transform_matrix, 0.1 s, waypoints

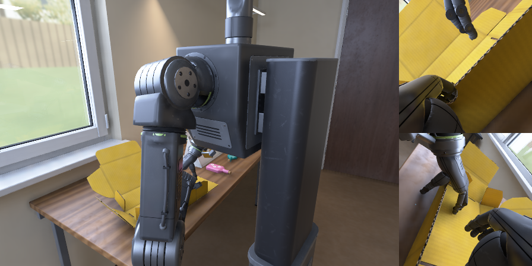R 347 -108 78, 1 0 -100, 32 95 0, 79, tips 13 -7 104, 18 85 105, 4 85 105, -11 86 102, -23 84 88. L 313 23 14, 4 0 -100, -100 8 -4, 79, tips 13 7 104, 17 -85 105, 3 -84 106, -11 -86 103, -23 -86 87. Base. Camera -269 503 552, 63 -72 -29, -75 -66 -1
right matrix: -0.946 0.324 0.007 0.347 0.324 0.946 -0.002 -0.108 -0.007 0.000 -1.000 0.078; gripper: 0.079; thumb: 0.013 -0.007 0.104; index: 0.018 0.085 0.105; middle: 0.004 0.085 0.105; ring: -0.011 0.086 0.102; little: -0.023 0.084 0.088
left matrix: -0.084 -0.996 0.037 0.313 -0.996 0.084 0.005 0.023 -0.008 -0.036 -0.999 0.014; gripper: 0.079; thumb: 0.013 0.007 0.104; index: 0.017 -0.085 0.105; middle: 0.003 -0.084 0.106; ring: -0.011 -0.086 0.103; little: -0.023 -0.086 0.087
base: 0.000 0.000 0.000

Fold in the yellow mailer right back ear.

right matrix: -0.853 0.521 -0.021 0.364 0.522 0.853 -0.028 -0.163 0.004 -0.035 -0.999 0.096; thumb: 0.014 -0.006 0.105; middle: 0.004 0.084 0.106; little: -0.024 0.086 0.087
left matrix: -0.090 -0.996 -0.002 0.315 -0.996 0.090 0.004 0.023 -0.004 0.002 -1.000 0.005; gripper: 0.075; thumb: 0.012 0.006 0.104; middle: 0.004 -0.097 0.105; ring: -0.011 -0.086 0.102
base: 0.000 0.000 0.001
